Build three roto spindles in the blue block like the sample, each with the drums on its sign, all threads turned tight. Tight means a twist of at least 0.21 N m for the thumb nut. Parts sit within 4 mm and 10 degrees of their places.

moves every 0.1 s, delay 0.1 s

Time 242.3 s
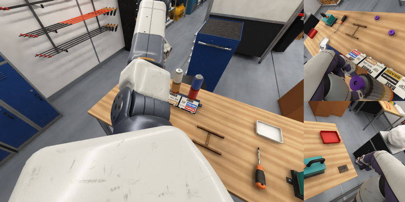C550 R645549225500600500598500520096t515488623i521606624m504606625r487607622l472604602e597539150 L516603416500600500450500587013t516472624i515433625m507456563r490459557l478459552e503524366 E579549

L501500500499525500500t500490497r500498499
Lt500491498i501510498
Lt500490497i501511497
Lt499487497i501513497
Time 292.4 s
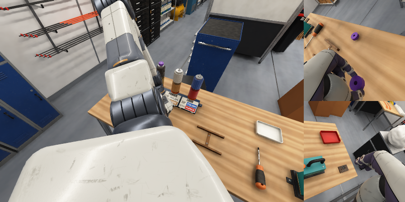C550 R645549225500600500598500520096t515488623i521606624m504606625r487607622l472604602e597539150 L517645348500600500438500579012t515472624i515433625m507457565r491460558l479460553e474524364 E579549

L515460538500483500500r499499499
L515460538500483500500
L515460537500482500500m500499499r499499499l500499499
L515460538500482500500
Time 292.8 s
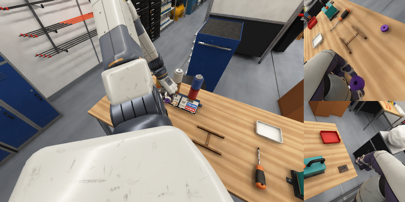C550 R645549225500600500598500520096t515488623i521606624m504606625r487607622l472604602e597539150 L524627364500600500420500560013t515472624i515433625m507456564r490459557l478459552e472512358 E579549

L515460538500483500500
L516460537500483500500r500499499
L516460538500483499500
L515461538500483499500
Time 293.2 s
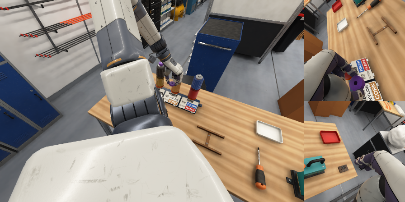C550 R645549225500600500598500520096t515488623i521606624m504606625r487607622l472604602e597539150 L531610381499600500407500538013t515472624i515434625m507455563r490458556l478458551e473503352 E579549

L515463538500482500500
L517470541500482500500
L518479543501483500500
L517490538501486500500
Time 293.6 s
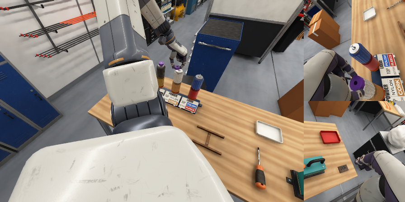C550 R645549225500600500598500520096t515488623i521606624m504606625r487607622l472604602e597539150 L537597395500600499401500516013t515472624i515434625m507455563r490457556l478458551e479498350 E579549

L514497530500488500500
L508500516500493500500
L503500504
L500499498501499500500
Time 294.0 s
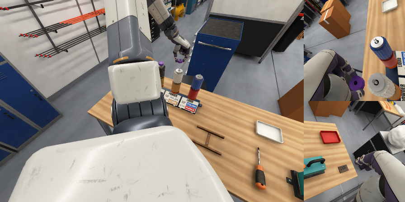C550 R645549225500600500598500520096t515488623i521606624m504606625r487607622l472604602e597539149 L542594408500600499400500499013t515472624i515434625m507455563r490457556l478458551e485500353 E579549

hold
hold
hold
hold
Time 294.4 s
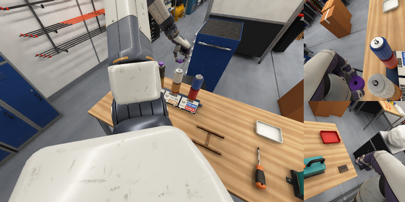C550 R645549225500600500598500520096t515488623i521606624m504606625r487607622l472604602e597539150 L542594407500600500400500498013t515472624i515434625m507455563r490457556l478458551e485500353 E579549

hold
hold
hold
hold
